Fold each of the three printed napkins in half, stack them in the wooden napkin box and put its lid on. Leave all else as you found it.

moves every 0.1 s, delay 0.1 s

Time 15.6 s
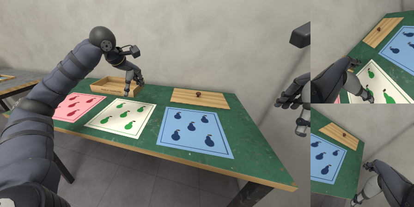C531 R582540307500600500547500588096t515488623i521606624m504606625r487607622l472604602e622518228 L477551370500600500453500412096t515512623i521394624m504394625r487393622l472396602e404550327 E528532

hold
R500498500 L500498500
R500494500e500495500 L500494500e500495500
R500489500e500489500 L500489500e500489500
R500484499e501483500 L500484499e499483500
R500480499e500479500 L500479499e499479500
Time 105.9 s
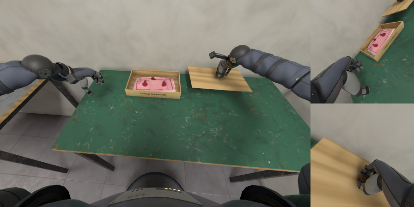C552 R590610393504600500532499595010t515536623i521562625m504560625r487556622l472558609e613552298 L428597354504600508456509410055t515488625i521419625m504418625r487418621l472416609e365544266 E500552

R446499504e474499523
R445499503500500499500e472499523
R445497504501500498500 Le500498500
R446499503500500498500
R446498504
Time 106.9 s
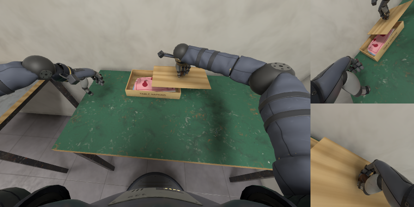C552 R532610397509600499533498594010t515536623i521562625m504560625r487556622l472558609e575553319 L428597354504600508456509410055t515488625i521419625m504418625r487418621l472416609e366544266 E500552

R446498503501500499500e448500509
R451500502501500498500e450503505
R457503502e453505502
R465507502e460511499
R472507502e466513498
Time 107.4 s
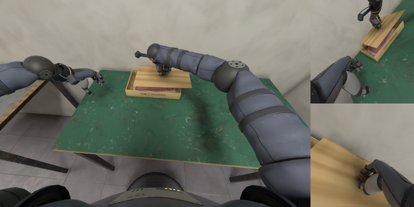C552 R506611399511599499533497594010t515536623i521562625m504560625r487556622l472558609e550555321 L428597354504600508456509410055t515488625i521419625m504418625r487418621l472416609e366544266 E500552

R481507501
R487505501
R493501500t500515495i500490497m501492496
hold
hold
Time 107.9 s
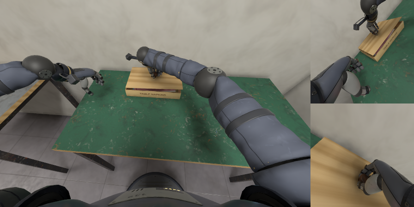C552 R498615400511599499533497594010t515536623i521562625m504560625r487556622l472558609e542558320 L428597354504600508456509410055t515488625i521419625m504418625r487418621l472416609e366544266 E500552

hold
R501499500
hold
R500500499500501500500
R500502497499502500500
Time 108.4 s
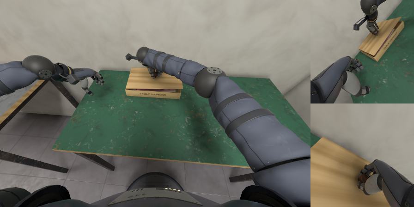C552 R498615400511599499533497594010t515536623i522562625m504560625r487556622l472558609e542559320 L428597354504600508456509410055t515488625i521419625m504418625r487418621l472416609e366544266 E500552

R500505495499503500500
R500506495
R499506497500502501500
R499504500
R498501502500500500500
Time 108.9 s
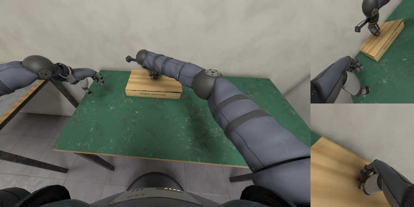C552 R498618399510599498537498593010t515536623i522562625m504560625r487556622l472558609e542560319 L428597354504600508456509410055t515488625i521419625m504418625r487418621l472416609e366544266 E500552

R497500503t502515495
R497501503
R498500503501500500500
R499500501502500501500
R499501500502500501500
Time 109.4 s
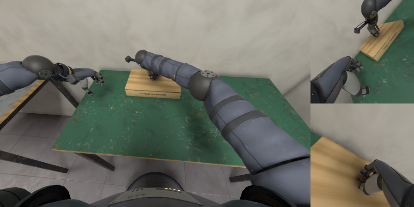C552 R497619400510599498537498593010t515535623i522562625m504559625r487556622l472558609e538561319 L428597354504600508456509410055t515488625i521419625m504418625r487418621l472416609e366544266 E500552

R500502499
R500502499
R501502498
R501503498
R501503498500500500500
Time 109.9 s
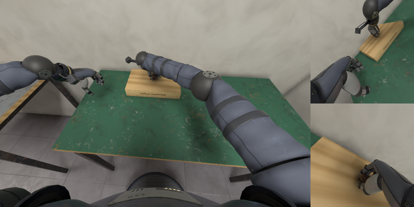C552 R497619400509600500537496593010t515536623i522562625m504559625r487556622l472558609e540561319 L428597354504600508456509410055t515488625i521419625m504418625r487418621l472416609e366544266 E500552

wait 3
R501502499t501507498i499495499m500496498
R501500499t501500500i500499500m500499500
R501499499t500498500i500502500m500501500r500502500l500502500
Rt500497500i500503500m500503500r500503500l500503500
R500498500t499497500i500504500m500504500r500505500l500505500
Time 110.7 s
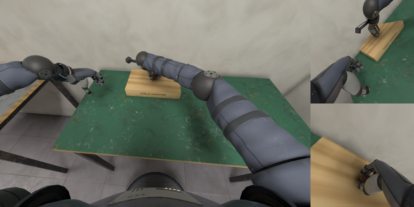C552 R497619399509600500537497593013t516534623i522564625m504561625r487557622l472559609e541561319 L428597354504600508456509410055t515488625i521419625m504418625r487418621l472416609e366544266 E500552

Rt499491501i500508500m500509500r500512500l501509500
R500498500t499480501i499516500m500514500r500517500l500519500
Rt500476500i499519500m500518500r500520500l500521501
R500498500t500483500i499512500m500516500l500516500
R500497500t500493500i500505500r500511499l501507499
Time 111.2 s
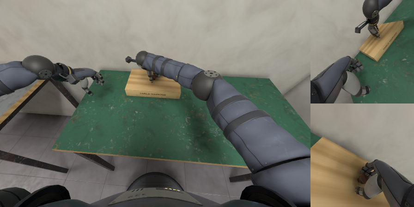C552 R497619399509600500537496593048t515515625i521581626m504576625r487575622l472579610e541561319 L428597354504600508456509410055t515488625i521419625m504418625r487418621l472416609e366544266 E500552

R500493499t500498500i500501500m500504500l500504499
R500488499
R501481499
R503477497500500501500l500501500
R508475490501499501500e525485505
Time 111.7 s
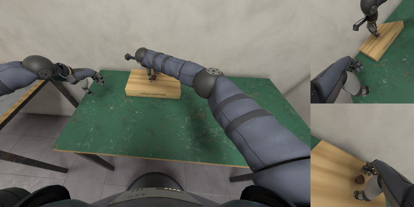C552 R497612399509600500537496593063t515508624i521586626m504586625r487586621l472588609e544557320 L428597354504600508456509410055t515488625i521419625m504418625r487418621l472416609e366544266 E500552

R513475482501497501500e538482505
R521475472501496501500e551486502
R526476464501495502500e559489498
R528475460502494503500e559488495
R528477459502494502500
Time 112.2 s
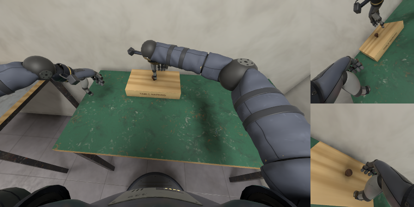C552 R505601388507600504532494595063t515507624i521586626m504586625r487586621l472589609e564552321 L428598354504600508456509410055t515488625i521419625m504418625r487418621l472416609e366544266 E500552

R527476460501495502500
R526478462501495502500
R522482469501496501500
R516487478500497501500
R508493488
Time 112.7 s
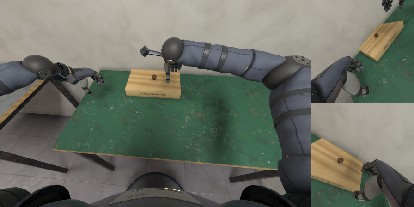C552 R519588367503600509523491597063t515507624i521586626m504586625r487586621l472589609e591546314 L428597354504600508456509410055t515488625i521419625m504418625r487418621l472416609e365544266 E500552

hold
hold
hold
hold
hold
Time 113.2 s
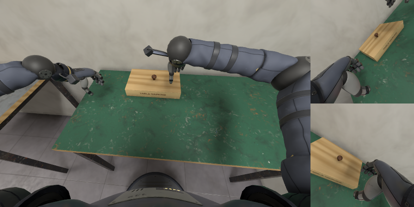C552 R521587365502600508522492597063t515507624i521586626m504586625r487586621l472589609e592546313 L428597354504600508456509410055t515488625i521419625m504418625r487418621l472416609e366544266 E500552

hold
hold
hold
hold
hold
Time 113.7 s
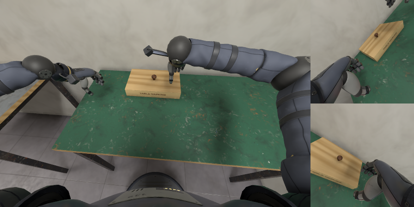C552 R521587365502600508522492597063t515507624i521586626m504586625r487586621l472589609e592546313 L428597354504600508456509410055t515488625i521419625m504418625r487418621l472416609e366544266 E500552

hold
hold
hold
hold
hold
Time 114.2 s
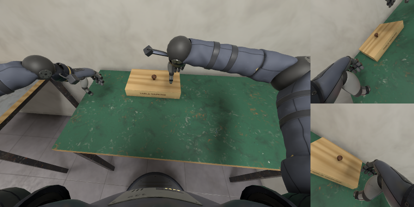C552 R521587365502600508522492597063t515507624i521586626m504586625r487586621l472589609e592546313 L428597354504600508456509410055t515488625i521419625m504418625r487418621l472416609e366544266 E500552

done
